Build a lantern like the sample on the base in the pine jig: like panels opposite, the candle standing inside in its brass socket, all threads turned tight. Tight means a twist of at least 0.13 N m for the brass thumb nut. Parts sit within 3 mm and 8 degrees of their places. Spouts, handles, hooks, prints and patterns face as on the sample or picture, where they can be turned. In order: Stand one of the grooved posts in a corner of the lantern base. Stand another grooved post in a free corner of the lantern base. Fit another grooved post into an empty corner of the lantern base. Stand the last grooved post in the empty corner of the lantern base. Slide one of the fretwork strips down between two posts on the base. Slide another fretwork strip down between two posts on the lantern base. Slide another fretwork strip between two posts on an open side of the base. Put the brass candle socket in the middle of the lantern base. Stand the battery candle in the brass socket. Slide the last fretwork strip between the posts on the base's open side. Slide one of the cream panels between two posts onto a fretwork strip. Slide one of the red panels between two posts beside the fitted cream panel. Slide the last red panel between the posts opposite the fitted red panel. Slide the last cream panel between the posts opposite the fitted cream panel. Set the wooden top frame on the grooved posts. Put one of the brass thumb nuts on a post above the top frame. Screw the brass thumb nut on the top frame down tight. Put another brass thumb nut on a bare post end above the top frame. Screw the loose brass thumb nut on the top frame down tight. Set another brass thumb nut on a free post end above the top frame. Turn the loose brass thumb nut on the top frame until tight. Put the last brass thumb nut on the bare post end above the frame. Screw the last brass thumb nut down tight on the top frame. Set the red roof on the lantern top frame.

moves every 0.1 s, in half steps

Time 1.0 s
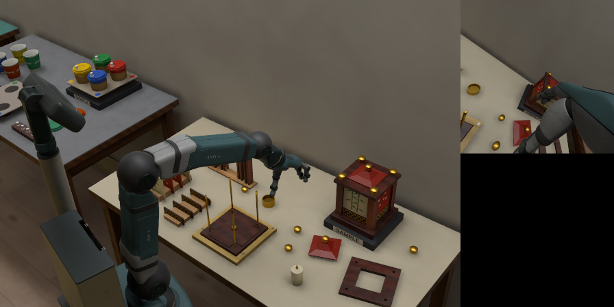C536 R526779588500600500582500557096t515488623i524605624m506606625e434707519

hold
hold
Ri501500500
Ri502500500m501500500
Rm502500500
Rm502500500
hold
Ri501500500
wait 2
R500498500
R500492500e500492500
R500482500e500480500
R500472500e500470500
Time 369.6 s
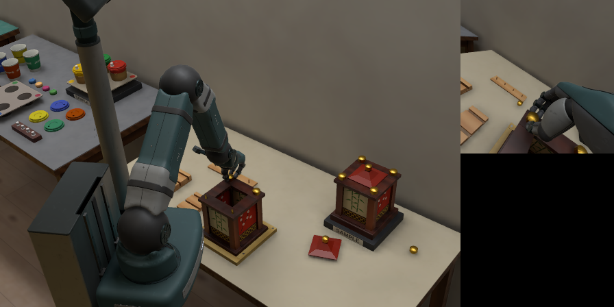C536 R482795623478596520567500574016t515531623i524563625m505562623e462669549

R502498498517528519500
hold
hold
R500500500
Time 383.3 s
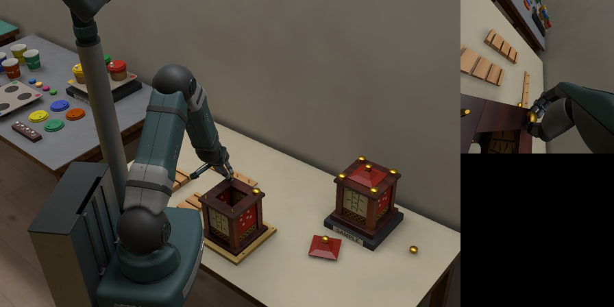C536 R481795623538592507482500598018t515531623i524564625m506563624e458668551

R504498503497526522500t503527489i498486495
R504498503498532526500
R504498503500532526500
R506498503501532524500
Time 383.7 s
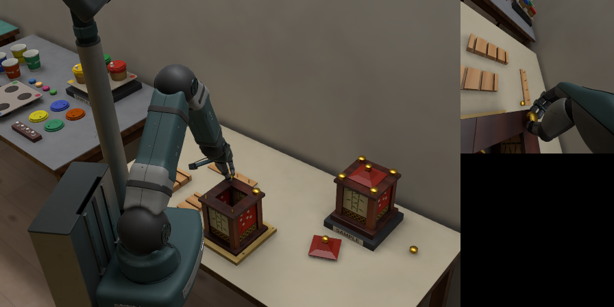C536 R482795623520598499505500600015t515532623i524563624m506562624e459668550

R506498503501532524500
R504500503503532523500
R504500501505532521500
R504500501507532521500t502527489i498487496m500489496
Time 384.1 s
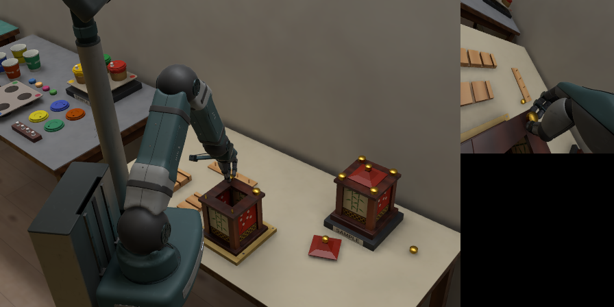C536 R482795623504600499528500596015t515532623i524563624m506561623e460669550

R504500501507532521500
R504500499509532522500
R504500499509532522500
R504500499511532520500
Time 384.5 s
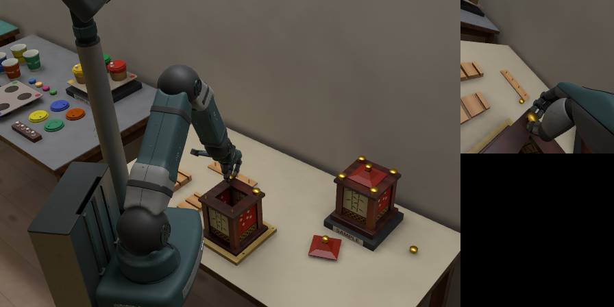C536 R482795623491599505547500589015t514532623i524563625m506562624e461668550

R504500499513532520500
R502500498515532520500
R502500498515532520500
R503500496517532521500
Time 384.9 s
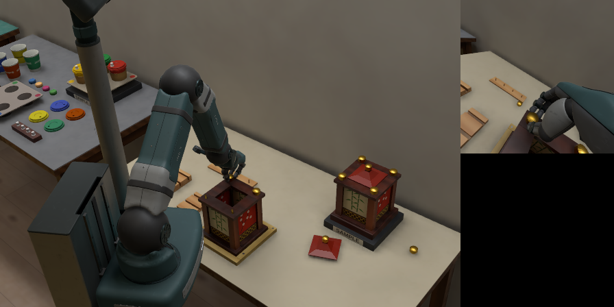C536 R482795623478595520567500574015t512532623i524562625m506562624e462669549

R503500496517530519500
R502500498512520512500
R502500500505508505500t507527489
R500500500502502502500
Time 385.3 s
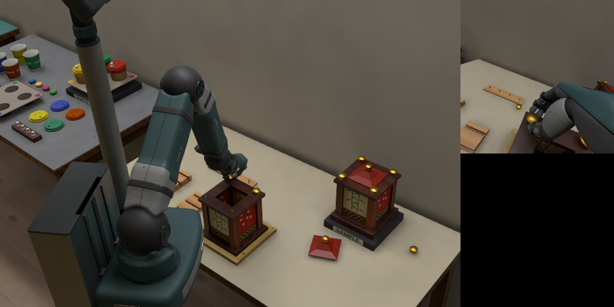C536 R482795623474592530575500566015t511532623i524562625m506562624e462669549

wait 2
Rt504514496i498493498m500494498
Rt499500500i500499500m500499500
Rt500498500i500502500m500502500
Rt500497500i500504500m500505500
Rt502493500i500508500m500508500
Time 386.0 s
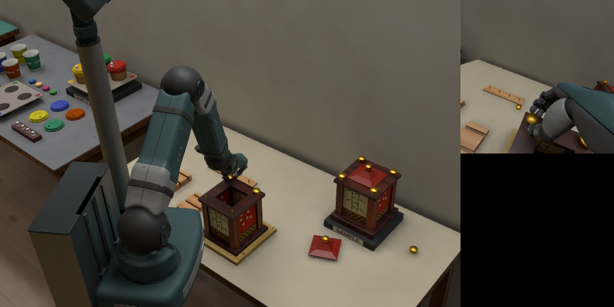C536 R482795623474592530576500565020t511529623i524564625m506564624e462669549

R500500500t503492500
Rt503495501m500504501
hold
Ri499500500
Rt501501500
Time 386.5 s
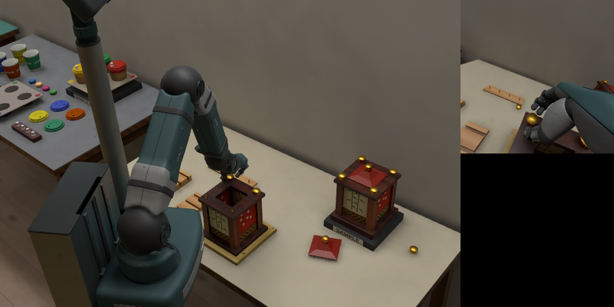C536 R482795623474592530576500565033t514522624i524571625m506571625e462669549

hold
hold
R498500502488482488500
R497500506477462474500
R497498508474452470500
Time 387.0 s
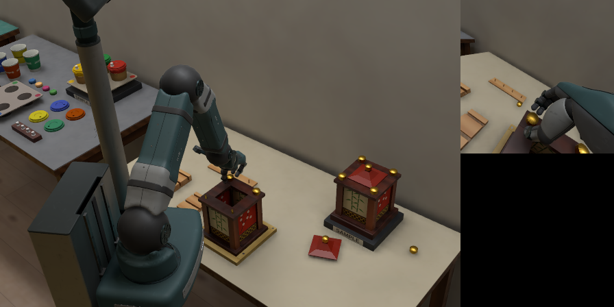C536 R482795623481597516563499578033t515523624i524571625m506571625e462669549

R495498505478452471500
R495498503482452469500
R493500503486452470500
R493500503488454470500
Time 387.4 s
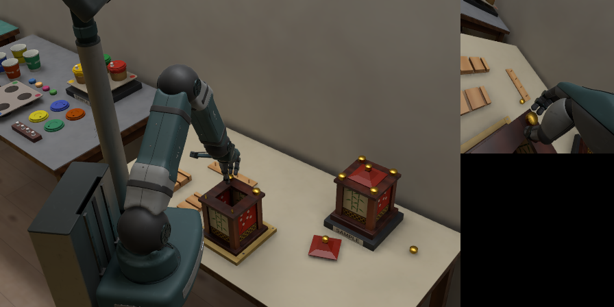C536 R482795623498600501536500593033t515523624i524571625m506571625e460669550

R494500501490454468500
R494500499495452467500
R492500499497452465500t501506500i500495500m500494500
R492500497501452462500t501503500i500498500m500498500
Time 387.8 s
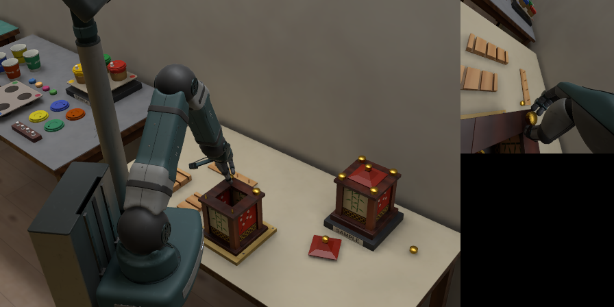C536 R482795623526597501498500600027t515526624i524568625m506568625e459668550

R492500497503454462500t501512497i500495499m500495498
R494500497503472476500t500504500i500496500m500495500
R498500500501494494500m500496501
R502500502498512512500t500496501i500497501m500497501
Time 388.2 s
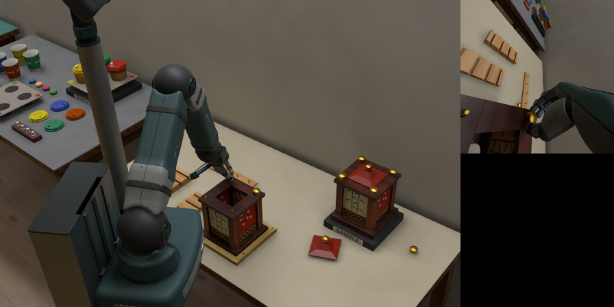C536 R481795623539592508482500598020t515529624i524565625m506564625e457668551

R504500501497526522500t500499500i501500500
R506500501498532526500t501513496i499495498m500495497
R506500501498532526500t502524492i498490496m500490495
R504500501501532524500t503529488i498486495m499487493
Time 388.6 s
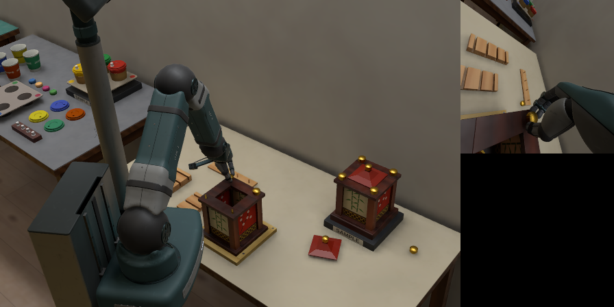C536 R482796623520598499505500600016t515531623i523563625m506562624e459668550

R504498501502532525500t503521493i499490497m499490496
R506498501503532523500t503518494i499492498m499492497
R506498501505532521500
R506500499505532521500t504519494
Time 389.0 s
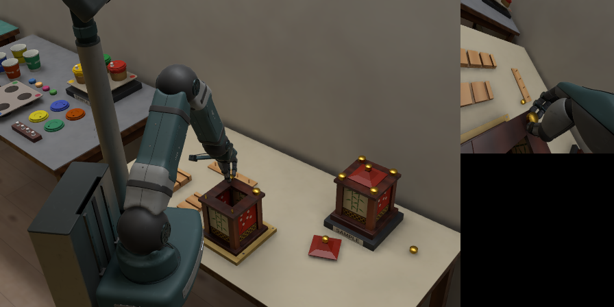C536 R482795623504600499528500596016t514531623i524562625m506562624e460669550

R506500499507532521500t505522492i498491497m500491497
R506500499509532520500t505525491i498489496m500490496
R505500497509532520500t505528489i498488495m500488495
R505500497511532520500
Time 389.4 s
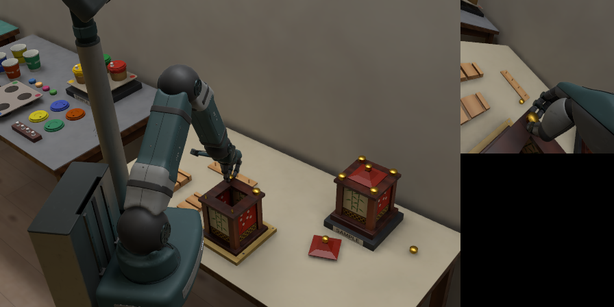C536 R482795623489599506549500587015t513532623i524562625m506562624e461669550

R505500497511532520500t506527489
R505500497513532520500
R503500496515532520500
R503500496517530519500
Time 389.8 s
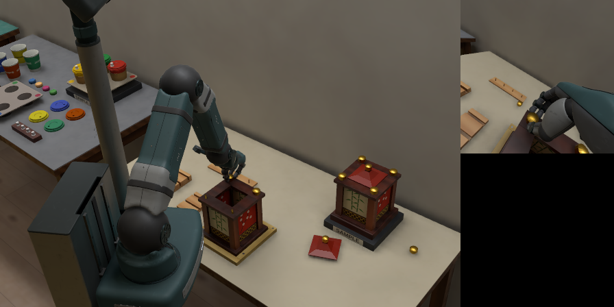C536 R482795623478595521568500573015t512532623i525562625m506562624e462669549

R503498496517528519500
R503498496512520512500
Rt509527489
R502500500502502502500
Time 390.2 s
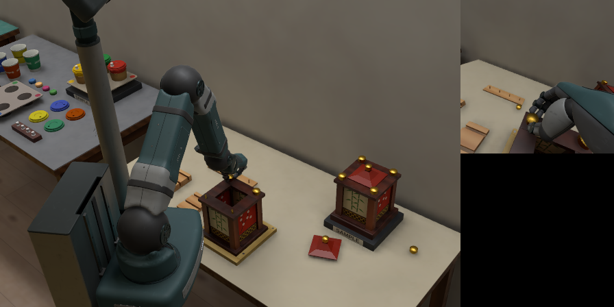C536 R482795623474592530576500565014t511532623i525561624m506562624e462669549

hold
Rt511528489
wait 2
Rt506515496i498495499m500493498
Rt499500500i500499500m500499500
Rt500498500i500502500m500502500
Rt500497500i500504500m500505500
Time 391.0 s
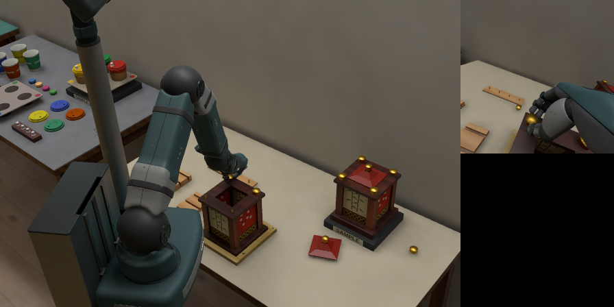C536 R482795623474591531576500565018t510529624i525561624m506563625e462669549

Rt502493500i500509500m500508500
Rt504493500i500509501
Ri499505501m500504501
Rt502499501
